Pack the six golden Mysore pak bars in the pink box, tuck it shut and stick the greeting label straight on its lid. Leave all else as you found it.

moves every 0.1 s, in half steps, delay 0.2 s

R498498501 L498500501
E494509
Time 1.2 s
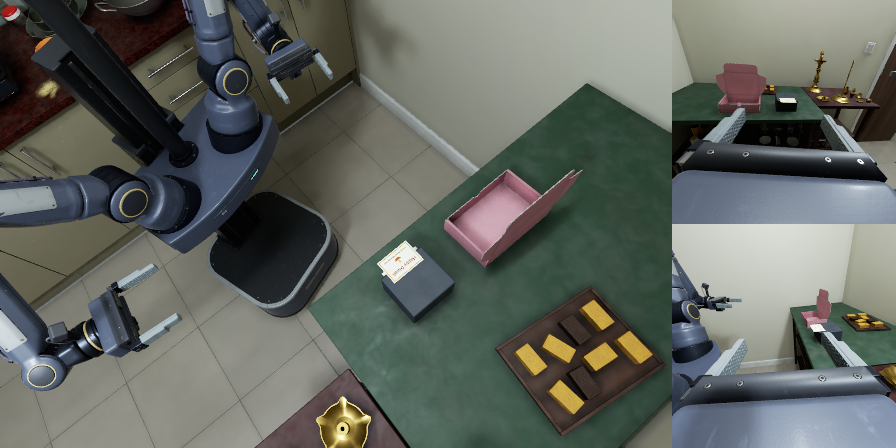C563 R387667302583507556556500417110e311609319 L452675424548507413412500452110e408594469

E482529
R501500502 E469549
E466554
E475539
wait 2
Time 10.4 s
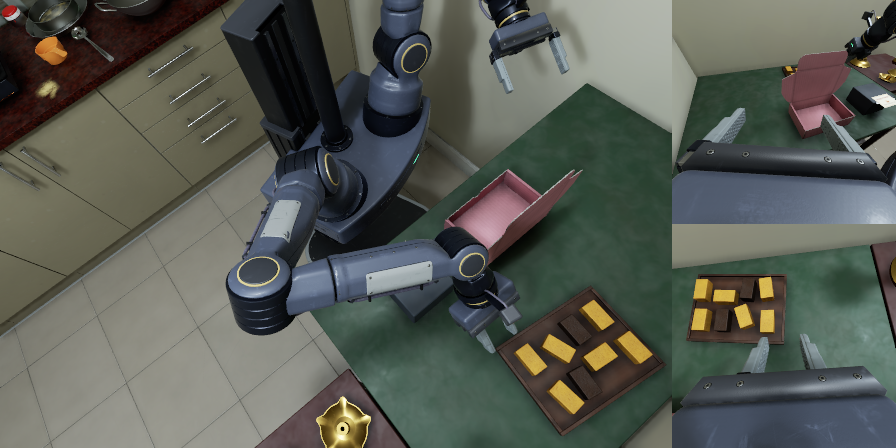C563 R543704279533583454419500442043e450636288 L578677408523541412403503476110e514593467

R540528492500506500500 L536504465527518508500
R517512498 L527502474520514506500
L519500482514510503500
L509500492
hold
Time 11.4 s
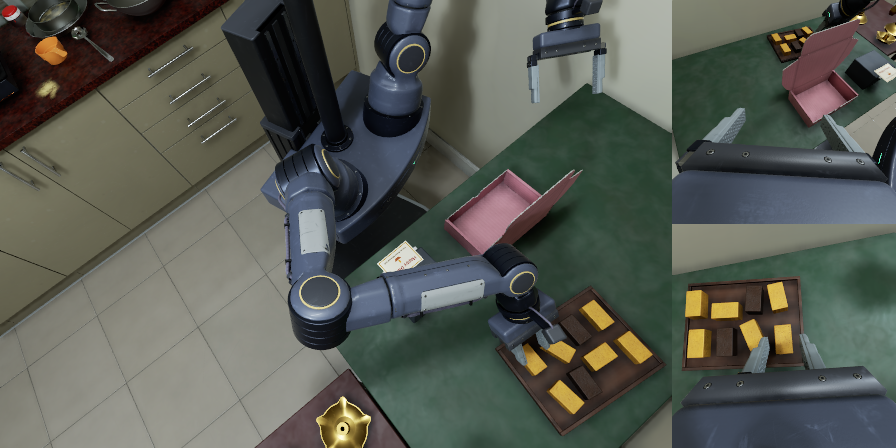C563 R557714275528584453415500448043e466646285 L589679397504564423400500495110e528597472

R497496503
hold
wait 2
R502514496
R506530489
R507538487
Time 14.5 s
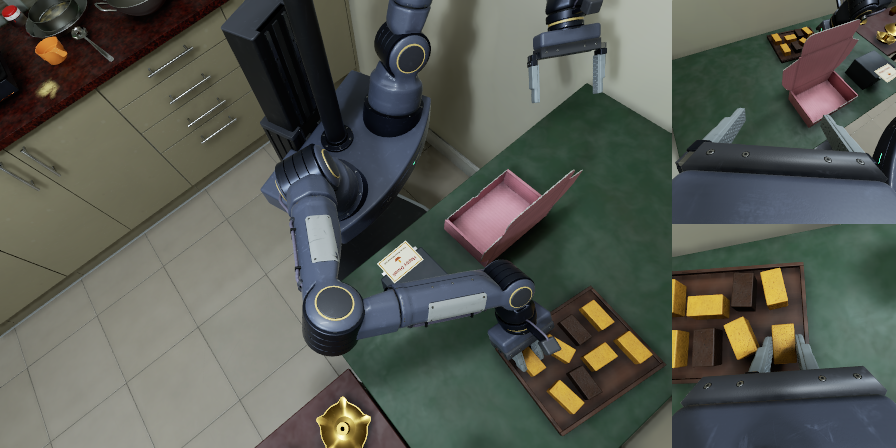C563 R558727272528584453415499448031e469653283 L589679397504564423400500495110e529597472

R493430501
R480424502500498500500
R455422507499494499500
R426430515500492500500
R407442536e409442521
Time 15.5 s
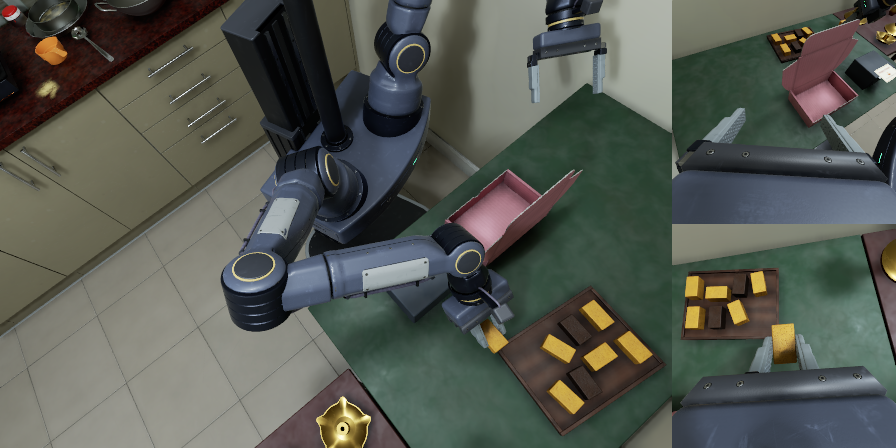C563 R535702284530584454416500445031e444631291 L588679397504564423400500495110e529597472

R435504609500512500500e508462526
R456506614500510500500e544478511
R503508608e598508487
R546512603501498501500e642526481
R579516594501492501500e661534492
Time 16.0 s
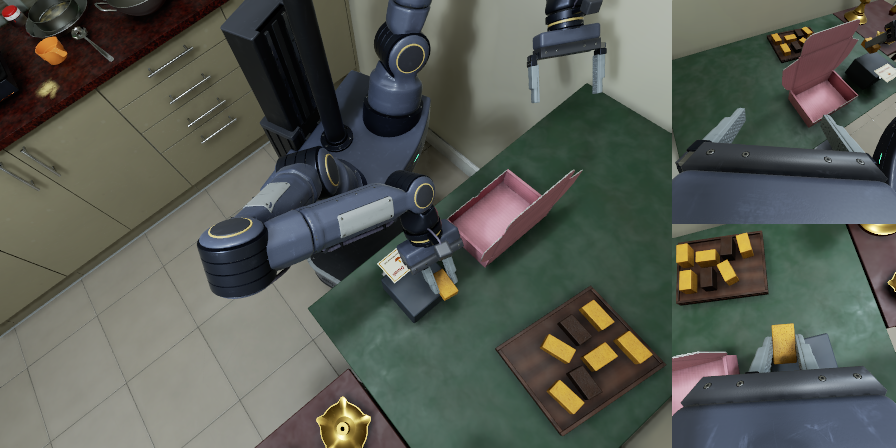C563 R517702310525583451411500454031e444621299 L588679397504564423400500495110e529597472

R592514581500490500500e651536510
R597514576501490499500e638538523
R597514576501488499500e624538534
R600514576501488499500e615538542
R599514574500488500500e602538549
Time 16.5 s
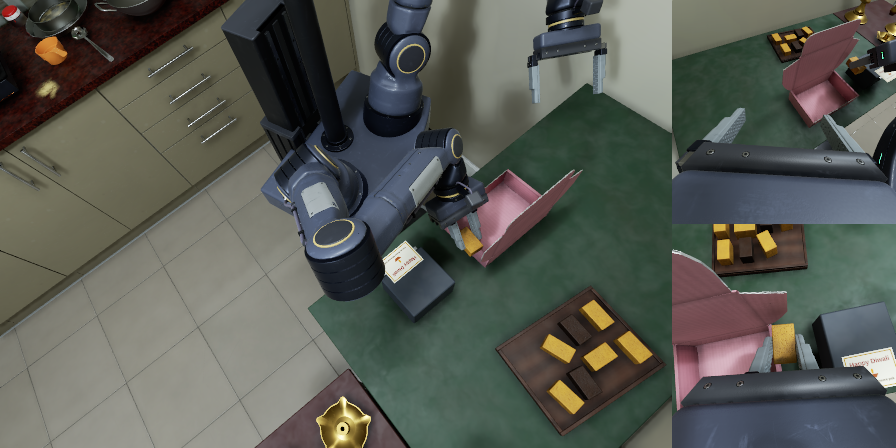C563 R536706333527584453414500450031e481629299 L589679397504564423400500495110e529597472

R597514573500488500500e594536554
R590512569500490500500e581532556
R570508552500492497500e556524544
R547506535500494497500
R521502516501496499500
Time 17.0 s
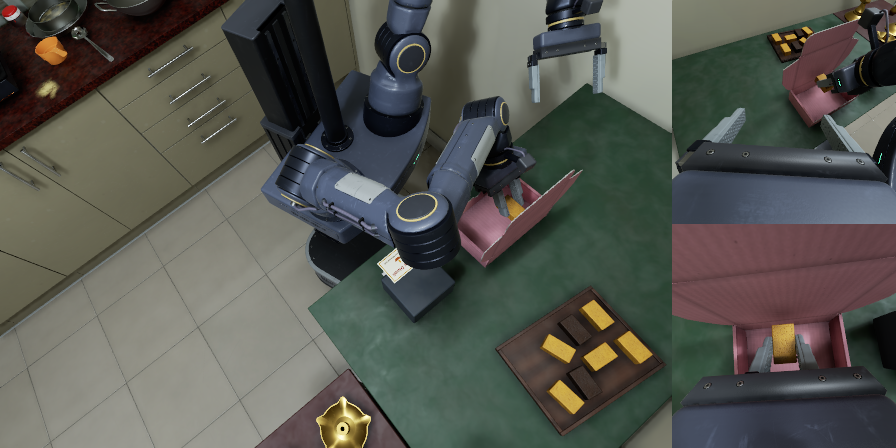C563 R562710352531584455419499441031e508638312 L589679397504564423400500495110e529597472

R504498504
hold
R499498499
R499502499
R503518494
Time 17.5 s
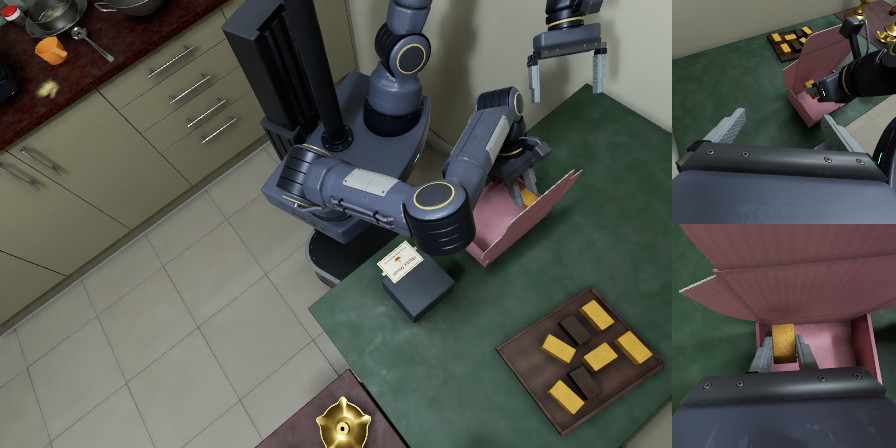C563 R569711357533584457421500439031e513641317 L589679397504564423400500495110e528597472

R504538490
R505552487
R505554487500502500500
R503546492
R502538496
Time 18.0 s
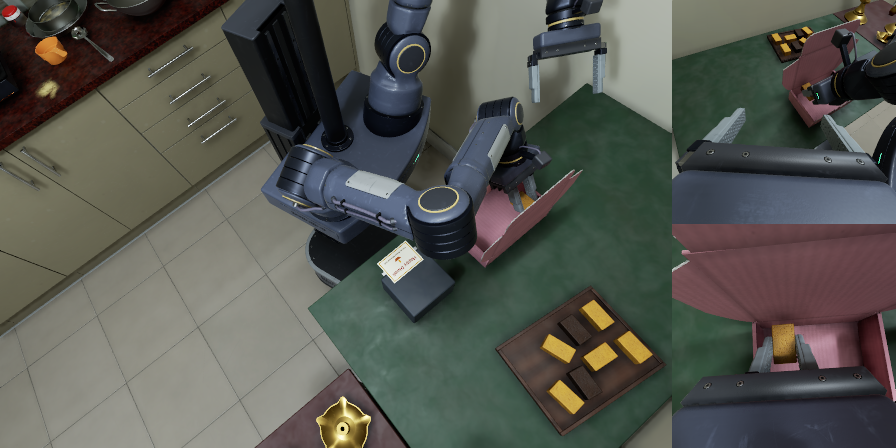C563 R570718355533584457421500439031e514644316 L589679397504564423400500495110e528598472

R500530497
R499526499500500500508e507522496
R499516499
hold
R497498500
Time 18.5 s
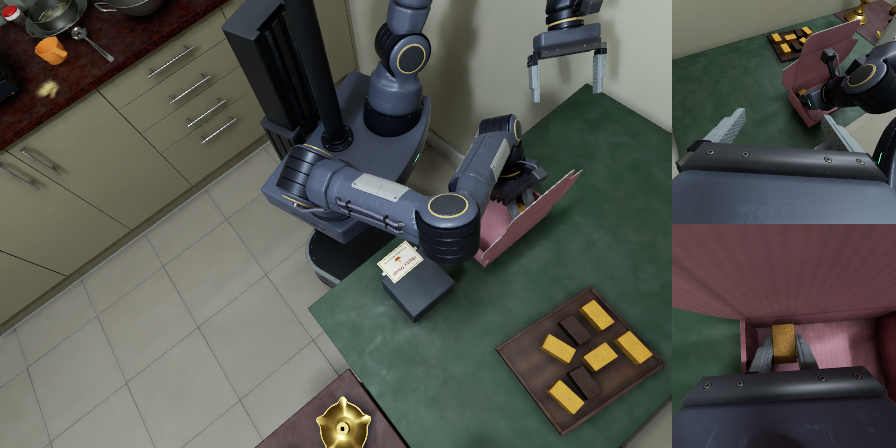C563 R571728354532584456420499440031e517650316 L589679397504564423400500495110e528597472

hold
hold
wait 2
R497480500
R496458501
R490438507
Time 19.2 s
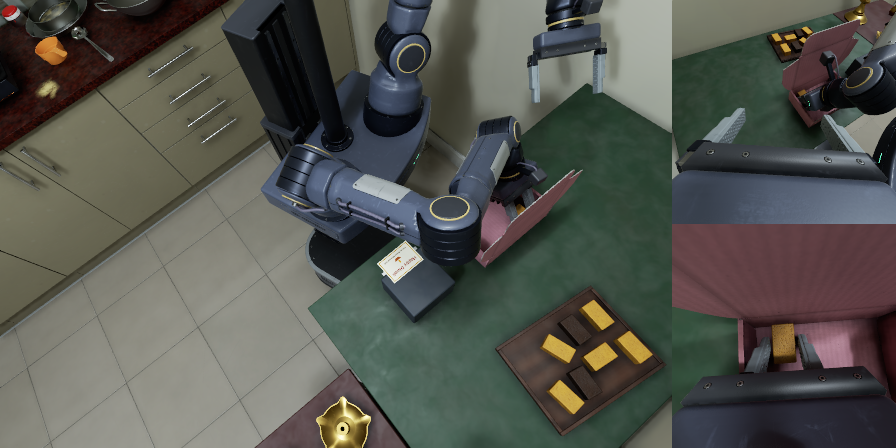C563 R571729354532584456420499440039e517651316 L589679397504564423400500495110e529597472

R480428505
R455436482499504499500e461460476
R429454455500508500500
R411468433500510500500
R403476424500512500500e408462441
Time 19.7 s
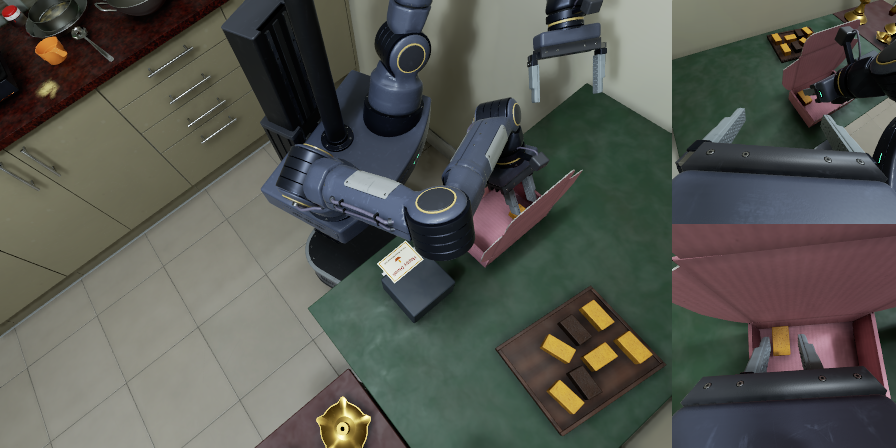C563 R567714353532584456420500440039e511641314 L589679397504564423400500495110e529597472

R401480423500512500500e401468445
R401482423500512500500e389466451
R400480421500512500500e378462459
R403482424500512500500e370462472
R404480420499510501500e357460487
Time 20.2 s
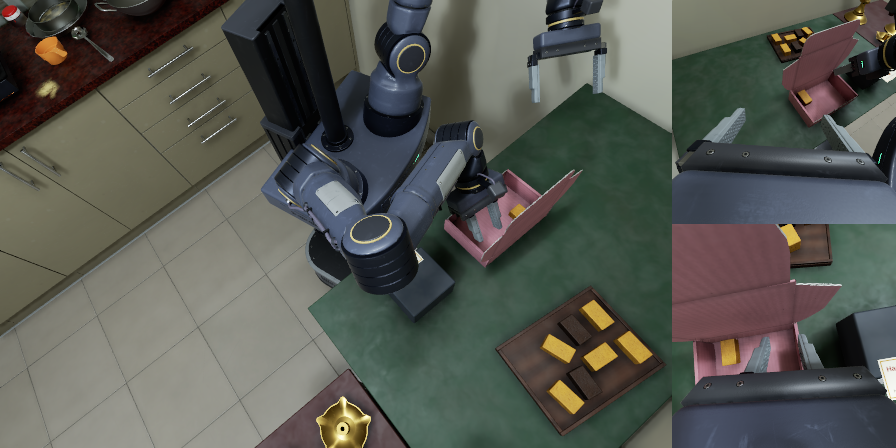C563 R542708334528584453414500448039e487632300 L589679397504564423400500495110e529597472

R410480415499510501500e347460502
R441482404500504500500e360474510
R473486393501498501500e384490509
R515492389500490500500e429514496
R548496391500486500500e472534480
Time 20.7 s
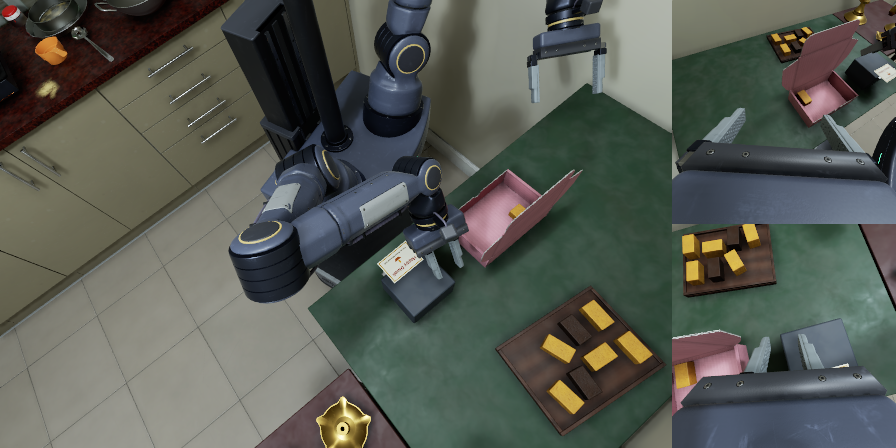C563 R521703313525584451411500455039e450622297 L588679397504564423400500495110e529597472

R569498398500482500500e505546468
R576502406499482499500e523550464
R583508410499484499500e540554461
R587516417497486500500e553558463
R595524423499490499500e570562466
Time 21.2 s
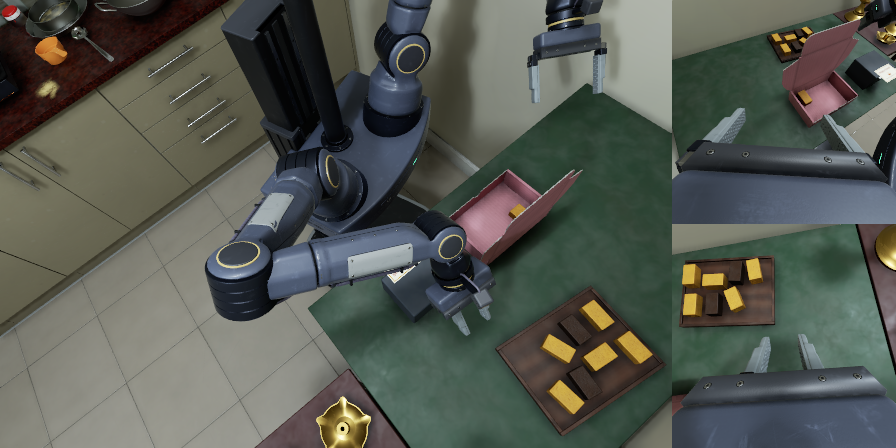C563 R532702285530584455417500444039e442630292 L589679397504564423400500495110e529597472

R596532433499492499500e578564472
R595536440e583562479
R592538448500496500500e584560486
R573530463
R550522477
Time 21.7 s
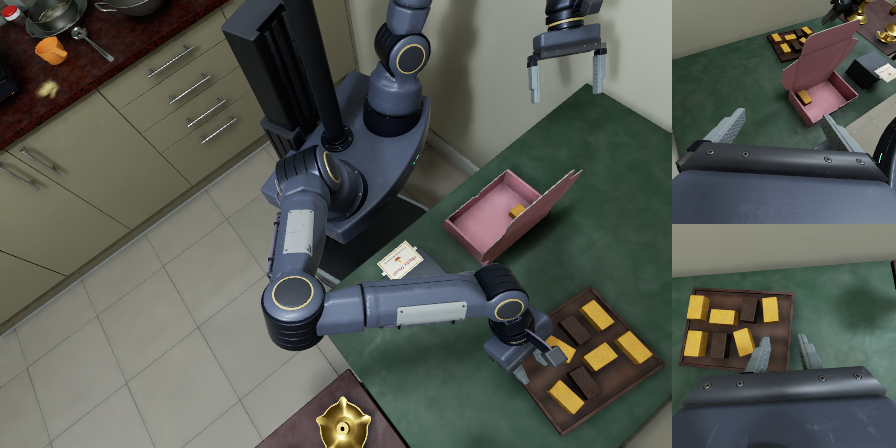C563 R556709265534584458422500438039e459646284 L589679397504564423400500495110e528597472

R527512491
hold
hold
hold
hold
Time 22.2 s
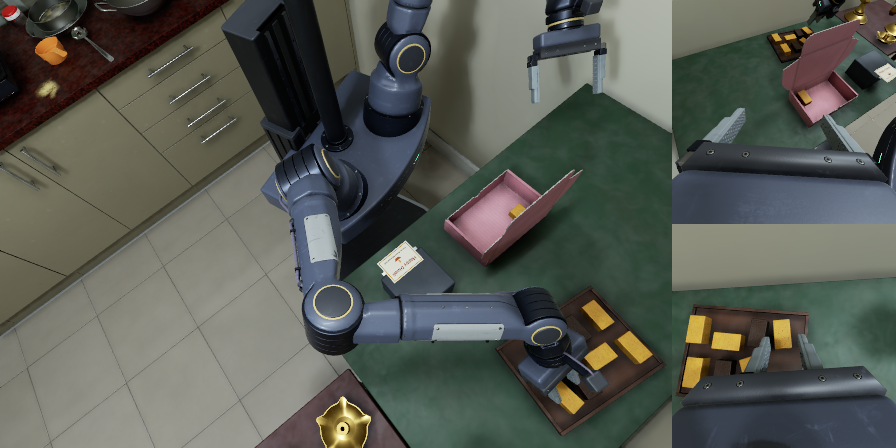C563 R567714259534584458423500437039e470653284 L589679397504564423400500495110e529597472

R506512494
R512526486
R513536485500498500500
R512536486
R507532493
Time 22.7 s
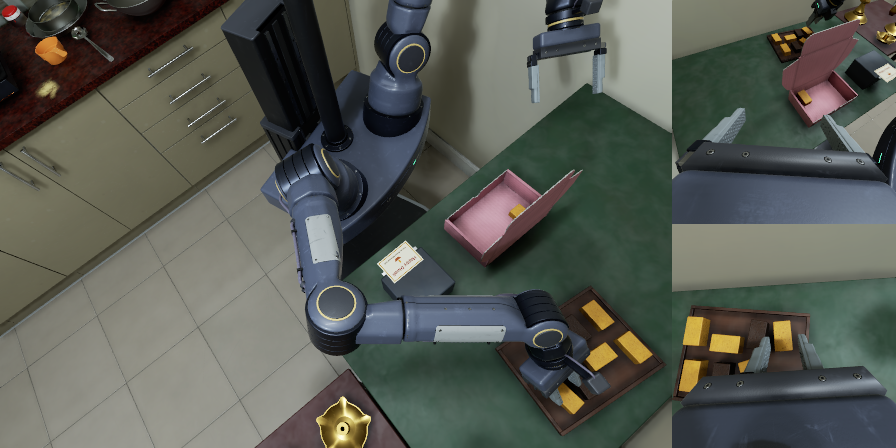C563 R569717257534584458423500437039e471654284 L589679397504564423400500495110e529597472

R503528497
R500526500
R500520500
R499512501
hold
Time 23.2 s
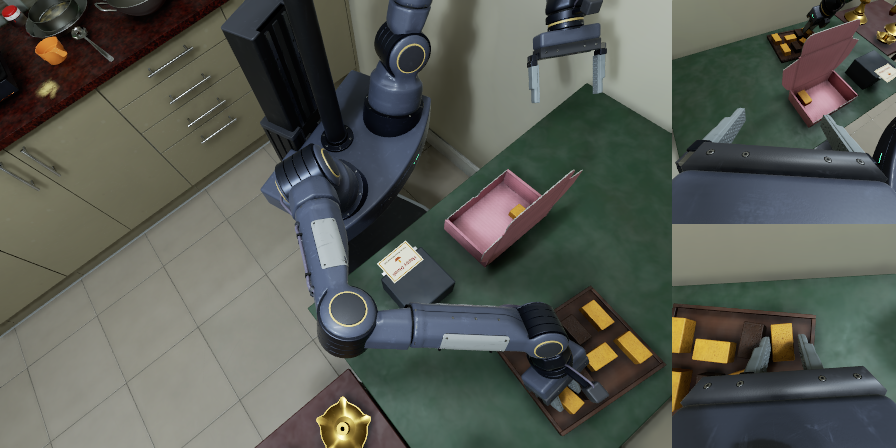C563 R570726255535584458423500436039e474660283 L589679397504564423400500495110e529597472

hold
R499498501500500500497
hold
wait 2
R499498501500500500497
hold
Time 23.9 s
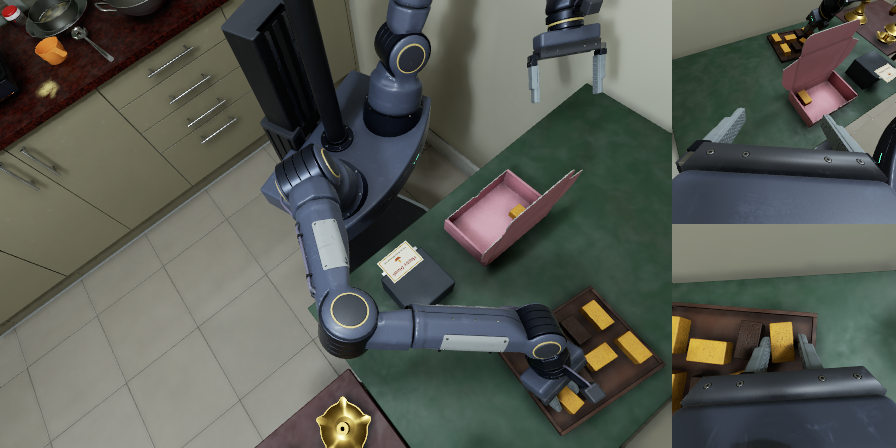C563 R571727255535584458423500436036e474660283 L589679397504564423400500495110e529597472

R499498501499500499497
hold
R499498501500500500497
hold
hold
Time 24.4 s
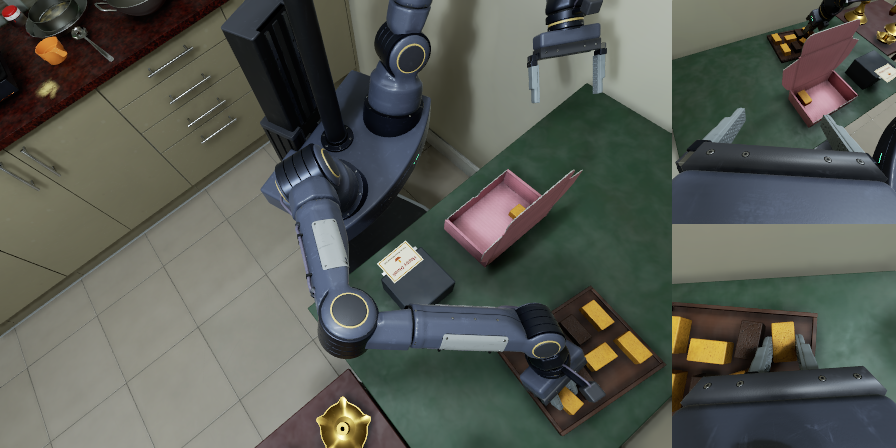C563 R571727255535584458423500436032e474660283 L589679397504564423400500495110e529597472

hold
R499476501
R496452501
R490430507e489472503
R478424515
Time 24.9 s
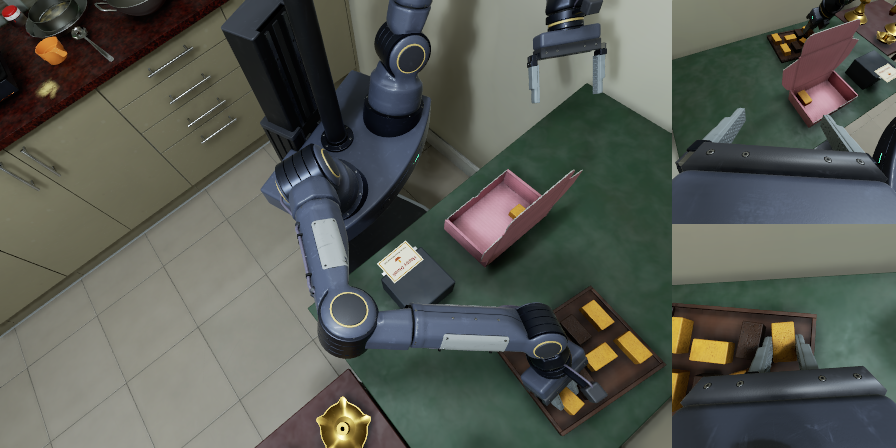C563 R571725255535584458423500436031e474660283 L589679397504564423400500495110e529597472

R448434533500502500500
R420446552
R401456564500504500500
R397462571500504500500e415440518
R399472577500506500500e423444524
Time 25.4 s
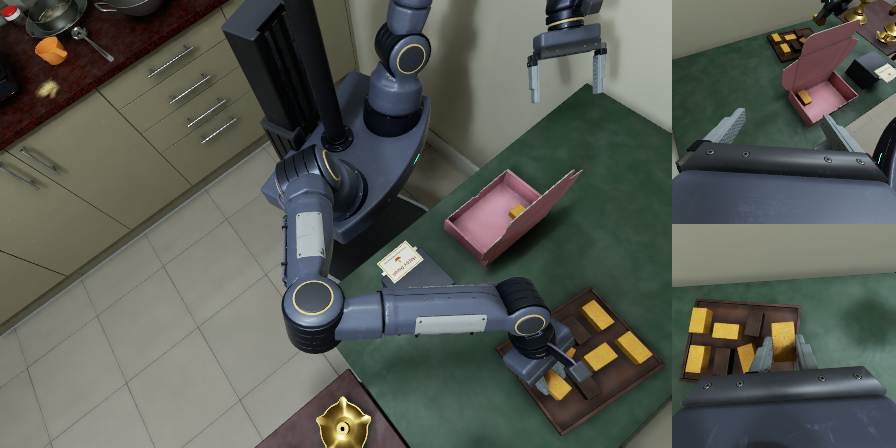C563 R558708263535584458422500437031e463648284 L589679397504564423400500495110e528597472

R403478584501510501500e431444530
R410484589501512501500e448444533
R410490597501514501500e458446537
R416496597500516500500e472450538
R420500601500518500500e485454536
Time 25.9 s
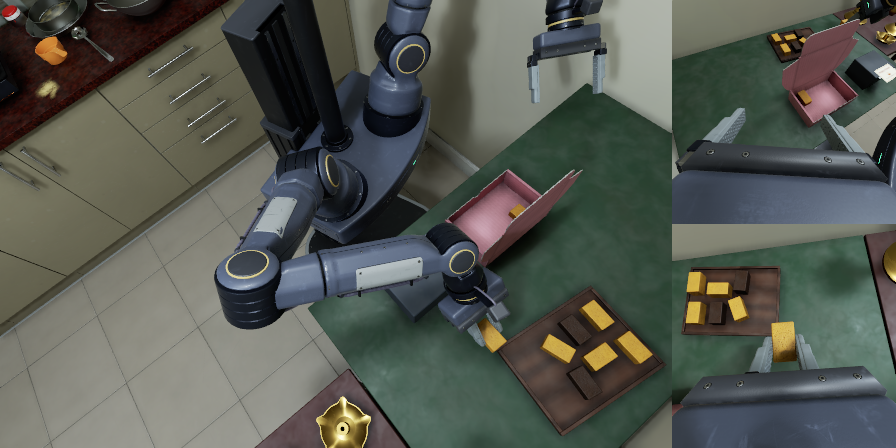C563 R533702284531584455418500443031e444632291 L589679397504564423400500495110e529597472

R431502607501518501500e508458531
R447506615501514501500e538474516
R492510613e592504489
R537514608503500500500e641524479
R577518598503494500500e666536488
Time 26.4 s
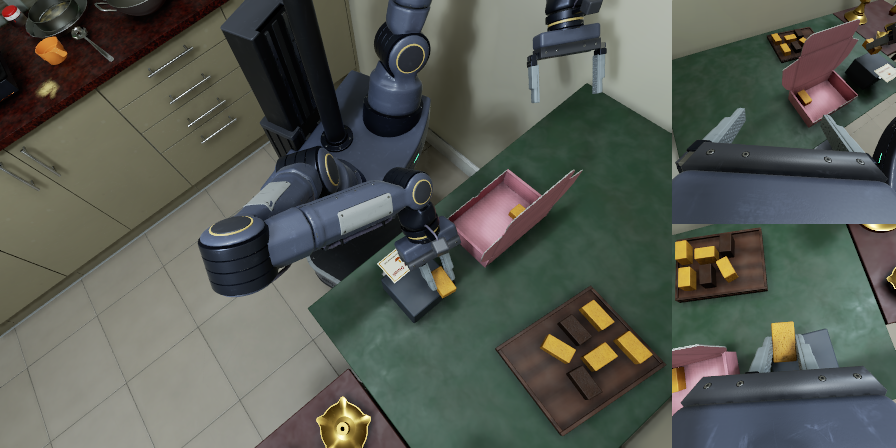C563 R516703312525583451411500455031e443621299 L588679397504564423400500495110e529597472

R594518584500488500500e658540506
R602518577500486500500e644542520
R603518576500486500500e629542531
R602518574500486500500e615540539
R595516570501486499500e598538545
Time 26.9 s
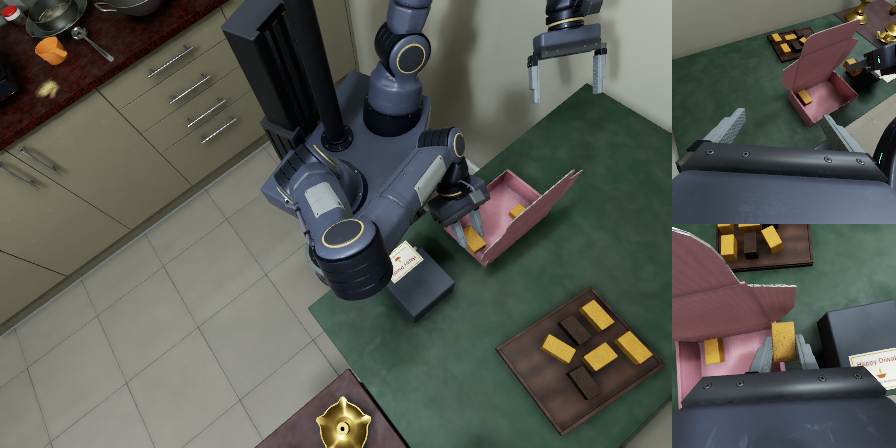C563 R538707335528584453415500448031e481629299 L589679397504564423400500495110e529597472

R575510555501488499500e571528540
R550508538e545520526
R525504518501496499500
hold
hold
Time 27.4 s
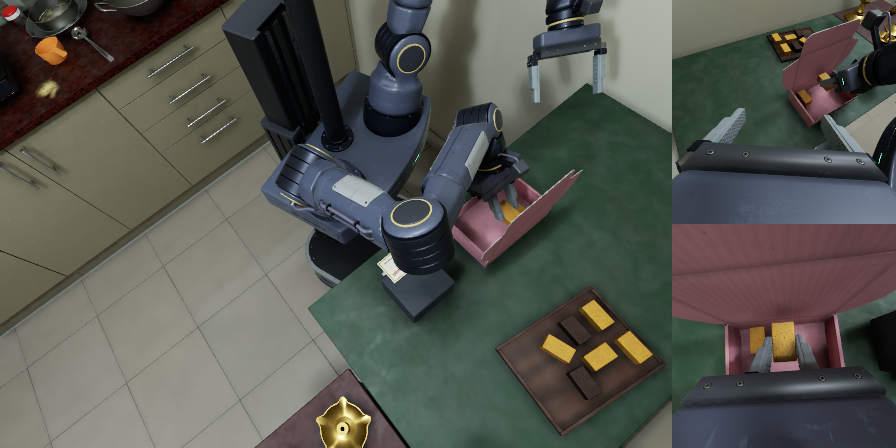C563 R558711349532584456420499440031e504637309 L589679397504564423400500495110e528597472

R497496500
R497500500
R500518497
R503540492
R506552489
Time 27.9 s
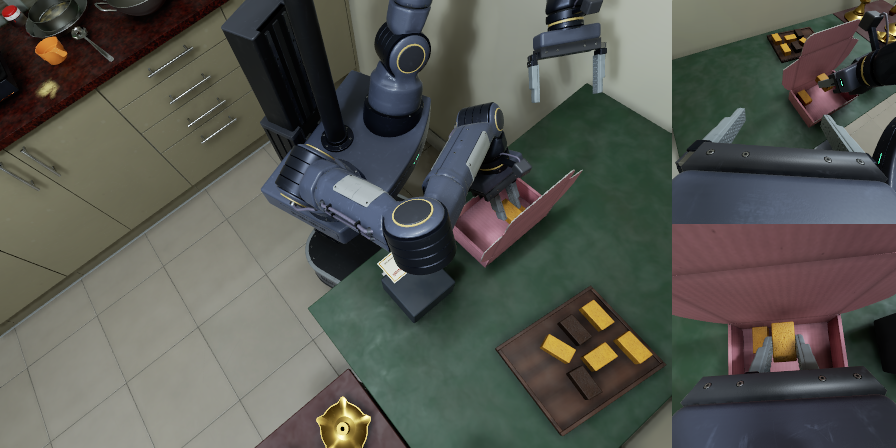C563 R559711349533584457420500440031e504638309 L589679397504564423400500495110e528597472

R504556490
R503546494
R502536496e511530495
R500530497
R499528499499500499508
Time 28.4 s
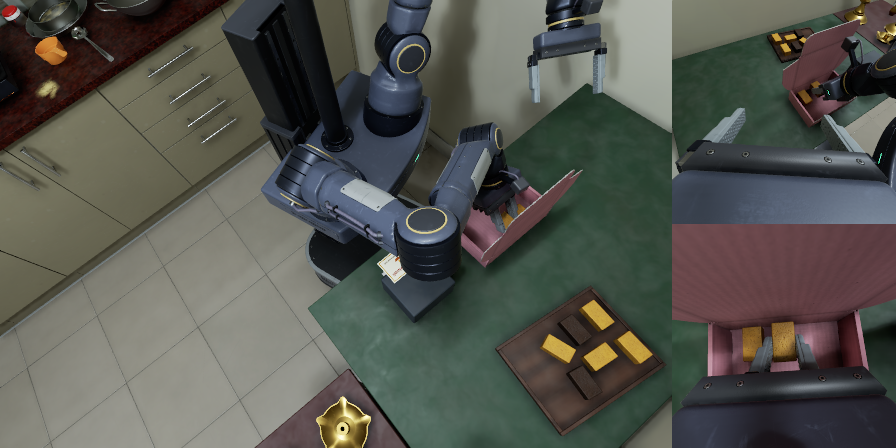C563 R560724347532584457420500440031e508644308 L589679397504564423400500495110e528597472

R499516499
hold
R497498500
hold
hold
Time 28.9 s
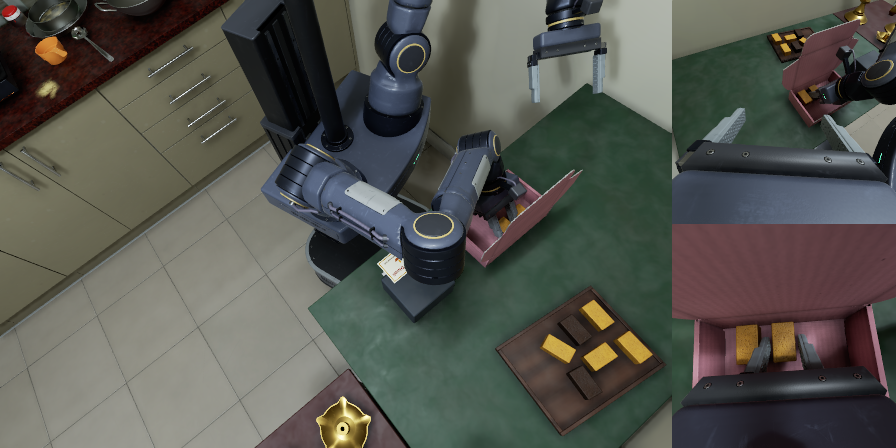C563 R561729347533584456420500440039e510649308 L589679397504564423400500495110e529597472

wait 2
R497478500
R496454501
R489434505
R476428504500502500500
R448436478500506500500e445456475
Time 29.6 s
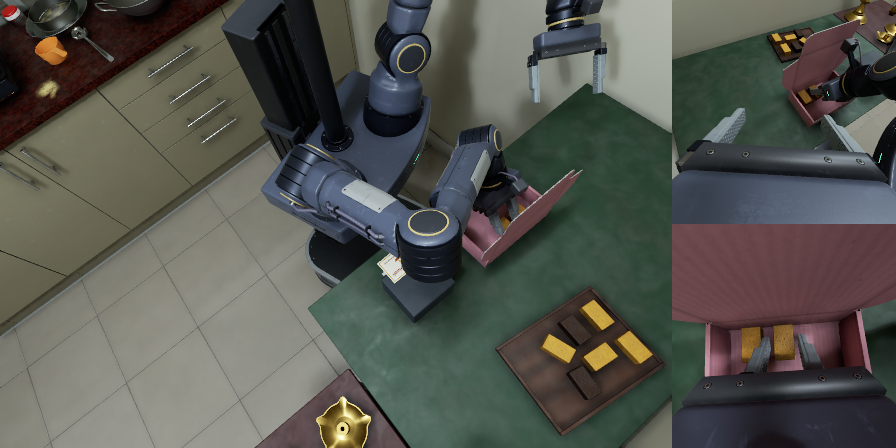C563 R560723347533584456420500440039e508646308 L589679397504564423400500495110e529597472

R421450446500510500500e417458457
R405466424500512500500e395458451
R399472417500514500503e379456455
R399476417501516501500e369458465
R399474414501514501500e355456478
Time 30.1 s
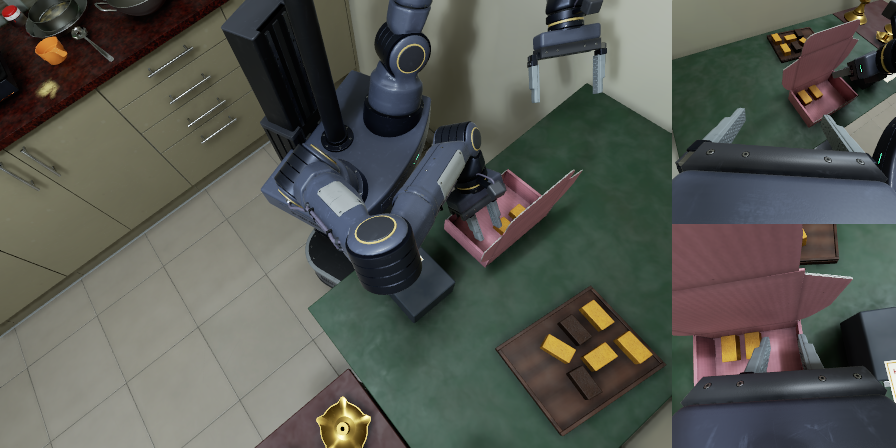C563 R543709336530584454416500445039e491634301 L589679397503564423400500495110e529597472

R406474410499512501500e345456494
R419476403499508501500e341462511
R460482394500500500500e367482514
R500486387500490500500e404504504
R539492385500482500500e449528485
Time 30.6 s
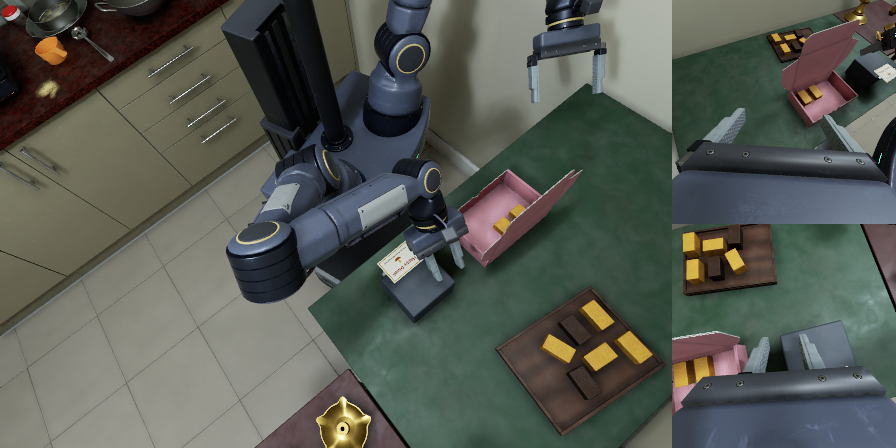C563 R520703312525584452411500454042e452622297 L588679397504564423400500495110e529597472

R566496393500476500500e489544469
R586504404499474499500e521556458
R595510417499472499500e541562456
R607520439499472499500e566566459
R617530463499474499500e584568464
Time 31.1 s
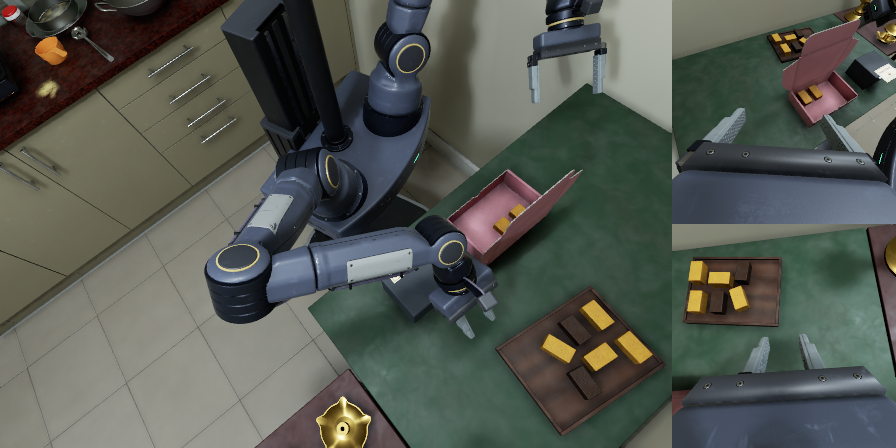C563 R535703284534584458421500438042e441630293 L589679397504564423400500495110e529597472

R622540491499476499500e597568471
R616544511499478499500e599562482
R592536518499484501500e582546493
R563526517499488501500e559534498
R531512512
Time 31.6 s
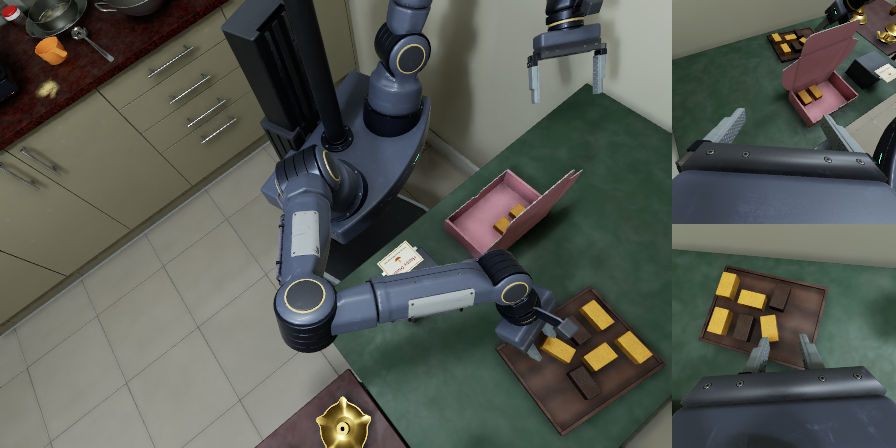C563 R564712278542584466436500423042e461646284 L589679397504564423400500495110e529597472

hold
hold
hold
hold
R504514499
R509530495
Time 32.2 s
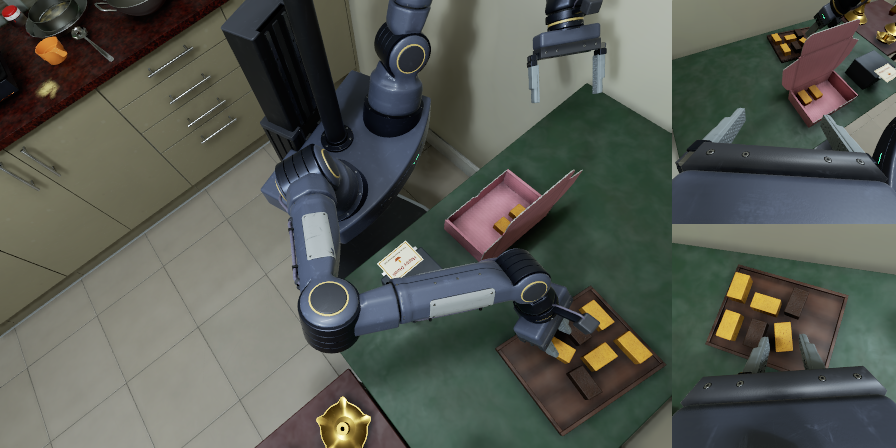C563 R570714280543584467439499421042e469650284 L588679397504564423400500495110e528597472

R509538495
R504534496
R503532497
R501526499
R501524501
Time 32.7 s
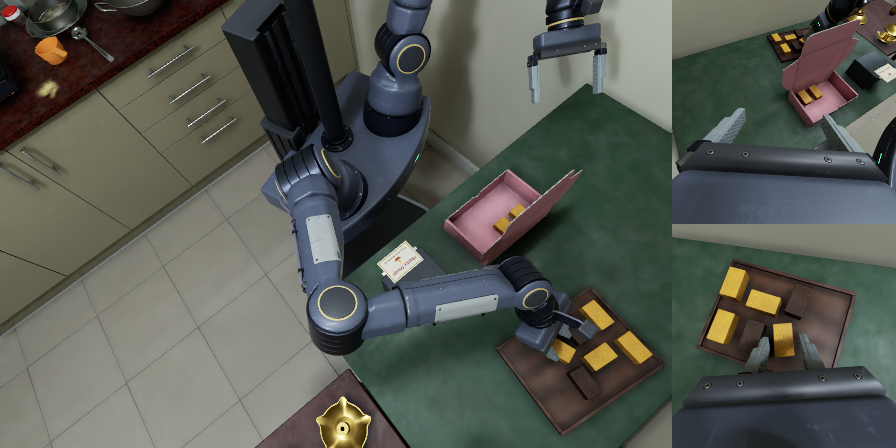C563 R571721278543584467439500421042e471654284 L589679397504564423400500495110e528597472

R499520501
R499512501
hold
hold
R499498501500498500497
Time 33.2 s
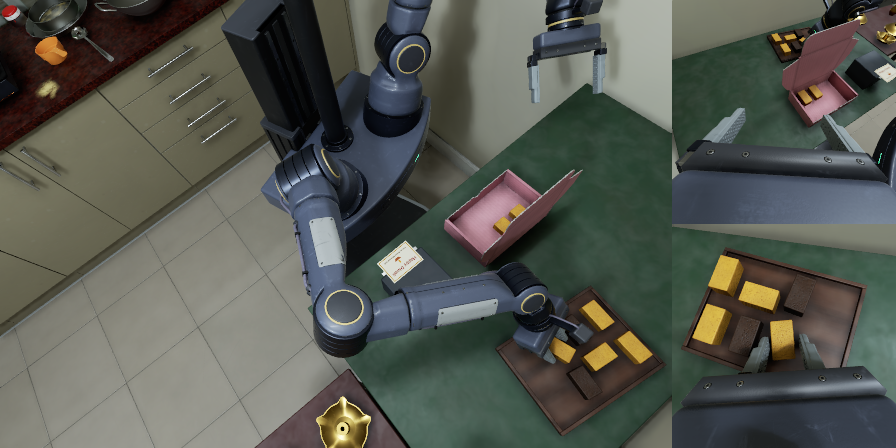C563 R572727278543584467439500421042e472658283 L589679397504564423400500495110e528597472

hold
hold
hold
hold
R499498501501502499497
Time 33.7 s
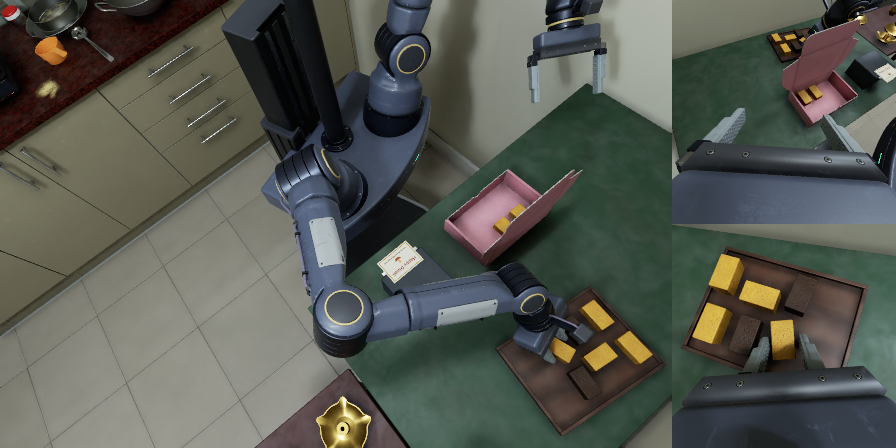C563 R572727278543584467440500420039e472658283 L589679397504564423400500495110e528597472

hold
R499500501500500500497
hold
R497498500499500499497
hold
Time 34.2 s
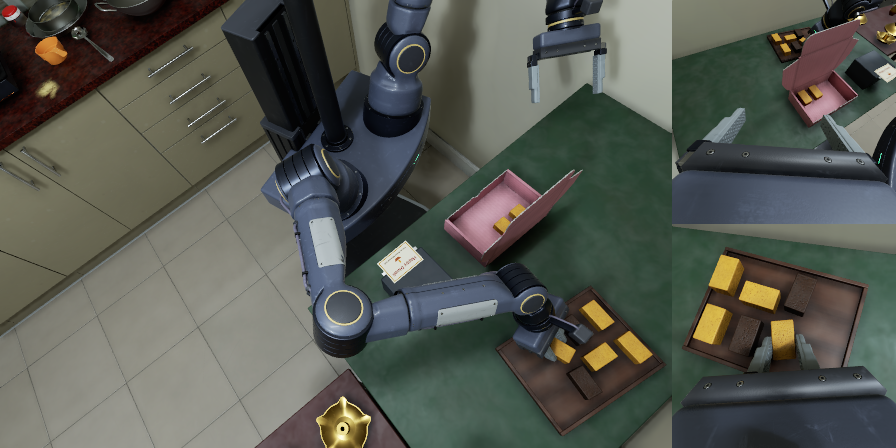C563 R572727278543584467439500420033e472658283 L589679397504564423400500495110e528597472

R499498501500500500497
hold
R499498501
hold
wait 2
R499476501
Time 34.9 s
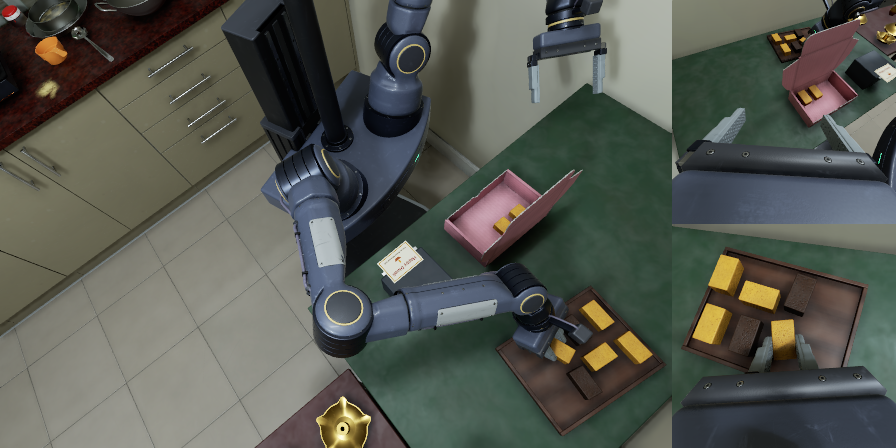C563 R572727278543584467439500420031e472658283 L589679397504564423400500495110e528597472

R497454500e494482503
R492432500e487470504
R477426499500504500500e477462505
R446424496500508500500
R415432492500514500500
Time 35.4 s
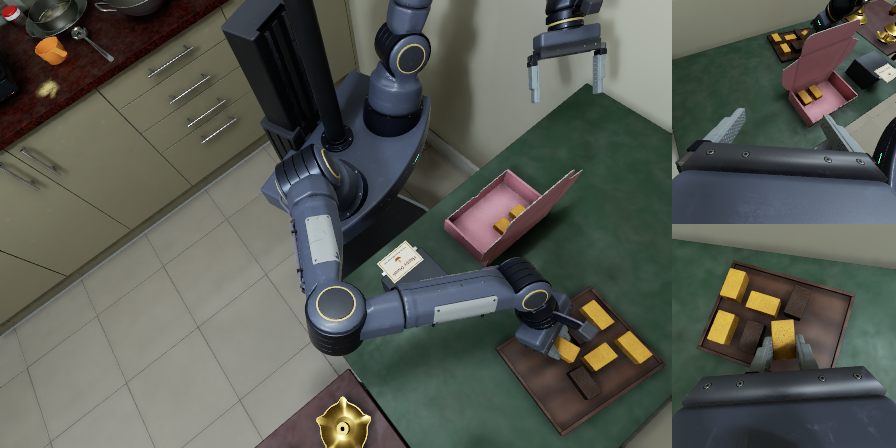C563 R571717278543584467439500421031e470654283 L589679397504564423400500495110e528597472

R395440495500518500500
R388448505500520500500
R386458523500522500500e413438531
R389466543500524500500e421438539
R398478567500524500500e441440545
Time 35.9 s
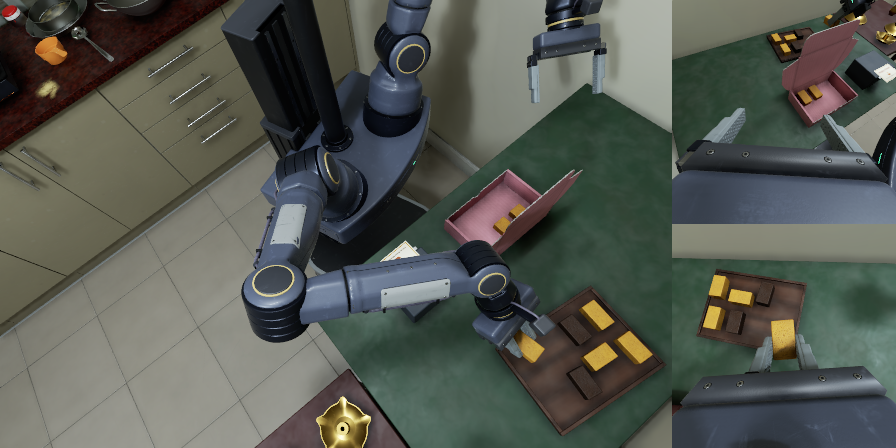C563 R547701278538584461429500430031e452638287 L588679397504564423400500495110e529597472

R408490586501524501500e462442547
R417496596501524501500e478446546
R423500602501524501500e490448545
R440506608500520500500e520458533
R464512612500514500500e556478510
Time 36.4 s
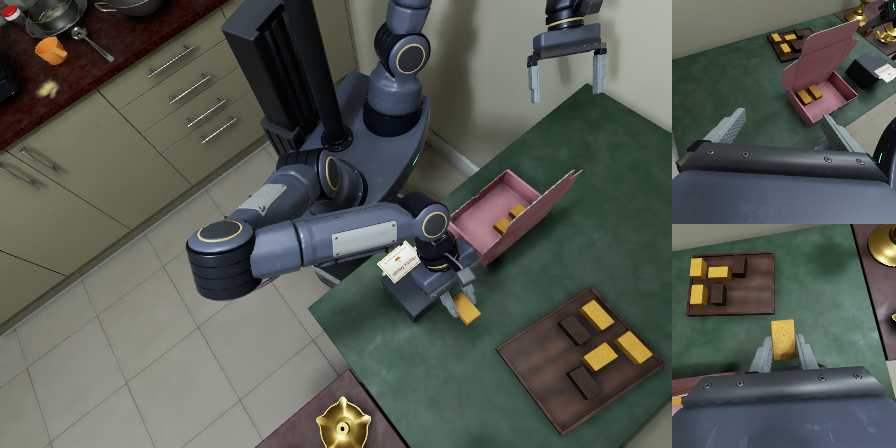C563 R523697297529584454415500447031e437622299 L589679397504564423400500495110e529597472

R507520609e608512477
R550528596501496501500e648536467
R580532587501488501500e663546477
R592534578501484501500e656550495
R595534573500484500500e640550510
